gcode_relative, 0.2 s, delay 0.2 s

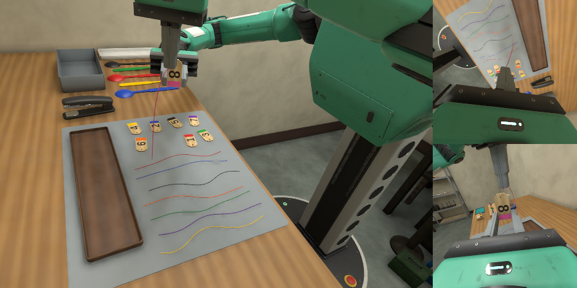R 552 -135 231, 34 94 -1, 94 -34 1, 29. L 579 -87 294, -1 -2 -100, 82 -58 0, 0. Base. Camera 746 374 483, -43 -67 -60, -88 45 13

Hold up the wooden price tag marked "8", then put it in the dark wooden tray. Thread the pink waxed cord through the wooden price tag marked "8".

T1 G91 G1 X0.0 Y0.0 Z0.0 A0.0 B0.0 C0.0 S0.0
T2 G91 G1 X-3.3 Y-1.7 Z-2.4 A1.7 B-1.0 C2.1 S0.3
